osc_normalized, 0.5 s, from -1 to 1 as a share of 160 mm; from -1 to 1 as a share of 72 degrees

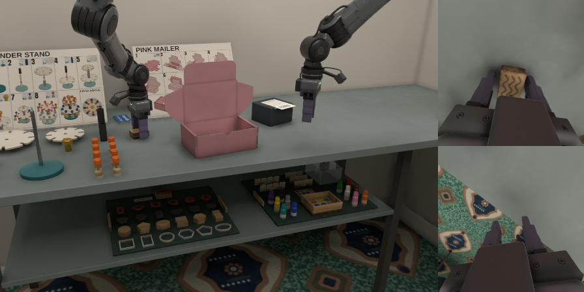R 85 -291 122, 0 0 -100, 77 -64 0, 40. L 384 198 16, 0 0 -100, -98 -22 0, 56. Base. Camera -996 374 522, 88 -30 -38, -32 -95 1

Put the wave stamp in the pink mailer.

[0.000, 0.000, 0.000, 0.000, 0.000, 0.000, 0.14, 0.000, -0.003, -0.003, 0.000, 0.000, 0.000, 0.19, 0.000, 0.000, 0.000]
